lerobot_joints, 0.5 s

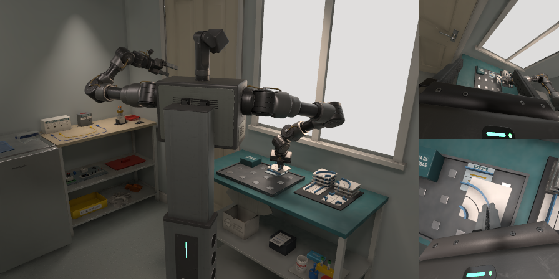R joints 73 52 -118 117 -27 -52 -52, 491 -312 929, 56 1 -83, 2 -100 0, 4. L joints 64 75 -16 120 -64 18 -54, 500 344 1432, 64 -68 -36, -55 -73 41, 110. Torso joints 893. Base. Camera -1348 -480 1690, 90 29 -32, 31 -95 0
{"right_j1.pos": 73.4, "right_j2.pos": 52.5, "right_j3.pos": -117.8, "right_j4.pos": 117.0, "right_j5.pos": -26.8, "right_j6.pos": -52.4, "right_j7.pos": -51.6, "right_grip.pos": 4, "left_j1.pos": 64.0, "left_j2.pos": 74.9, "left_j3.pos": -16.2, "left_j4.pos": 119.9, "left_j5.pos": -64.4, "left_j6.pos": 17.7, "left_j7.pos": -53.6, "left_grip.pos": 100, "t1.pos": 892.6, "forward.pos": 0.0, "left.pos": 0.0, "turn_left.pos": 0.0}

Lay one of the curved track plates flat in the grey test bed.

{"right_j1.pos": 68.9, "right_j2.pos": 40.0, "right_j3.pos": -116.7, "right_j4.pos": 111.3, "right_j5.pos": -30.4, "right_j6.pos": -57.5, "right_j7.pos": -43.2, "right_grip.pos": 0, "left_j1.pos": 63.9, "left_j2.pos": 74.9, "left_j3.pos": -16.1, "left_j4.pos": 120.1, "left_j5.pos": -64.3, "left_j6.pos": 17.8, "left_j7.pos": -53.5, "left_grip.pos": 100, "t1.pos": 892.9, "forward.pos": 0.0, "left.pos": 0.0, "turn_left.pos": 0.0}
